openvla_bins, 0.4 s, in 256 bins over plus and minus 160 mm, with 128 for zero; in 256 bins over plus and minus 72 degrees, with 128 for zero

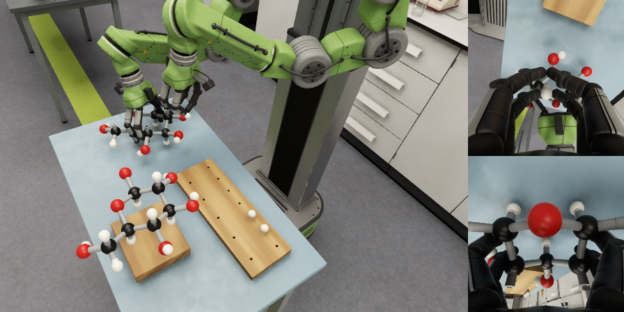R -236 -80 973, 21 78 59, 50 -61 61, 92, tips 16 -58 146, 18 50 145, -18 51 145, -18 -51 145. L -140 -131 869, -17 60 78, -61 56 -56, 0, tips 18 8 145, 18 -7 144, -18 -15 146, -18 17 146. Base. Camera 716, 8 -68 -73

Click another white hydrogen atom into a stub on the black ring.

128 128 128 128 128 128 156 128 128 128 128 128 128 128 128 128 128 128 128 103 115 168 128 128 128 0 128 128 128 128 128 128 128 128 128 128 128 128 128 128 128
